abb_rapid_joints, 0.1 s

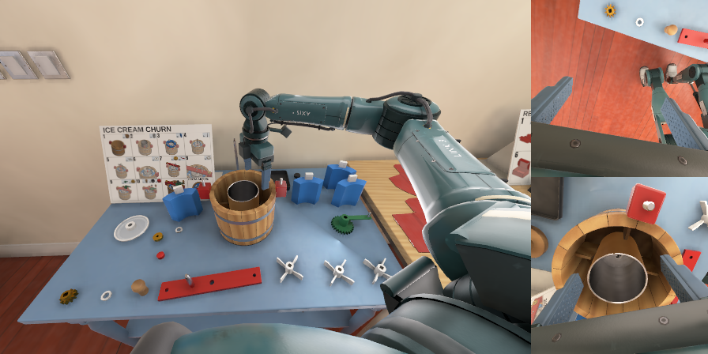R joints 95 40 -94 87 -85 88 -49, 522 -206 208, 1 3 -100, -100 -9 -1, 96. L joints -20 124 29 111 121 -84 15, 387 329 331, 0 1 -100, -33 -94 0, 110. Torso joints 363. Base. Head -26 39. Camera 106 -37 563, 70 -34 -63, -44 -90 0
T_ROB_R: MoveAbsJ [95.0,40.4,-94.2,86.6,-85.2,87.9,-49.1], vmax, fine, tool0;
T_ROB_R: g_MoveTo 96.0;
T_ROB_L: MoveAbsJ [-20.4,124.2,29.5,111.0,121.3,-83.8,14.7], vmax, fine, tool0;
T_ROB_L: g_MoveTo 110.0;
Set_torso [363.3];
Set_base [0.0,0.0,0.0];
Set_head [-25.8,38.9];

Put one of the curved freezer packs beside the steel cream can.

T_ROB_R: MoveAbsJ [98.0,48.2,-93.5,88.9,-83.9,91.5,-34.8], vmax, fine, tool0;
T_ROB_R: g_MoveTo 60.5;
Set_base [-0.1,0.0,0.0];
